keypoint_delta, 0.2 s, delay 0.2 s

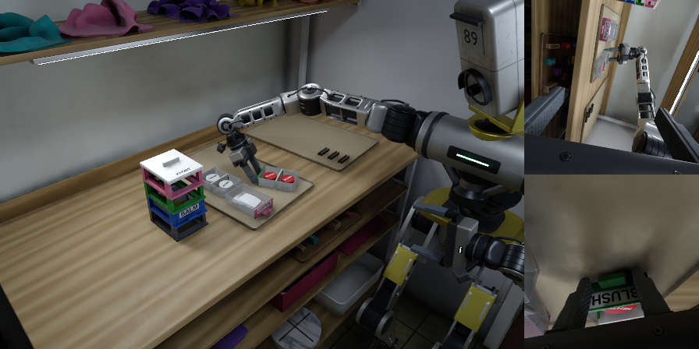R -15 717 1142, 48 87 -15, 30 0 95, 49. L 375 592 711, -69 17 71, -12 -99 12, 110. Base. Camera 738, 0 53 85, 100 -1 0

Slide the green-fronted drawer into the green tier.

R499500499516501548487500456 B500500500
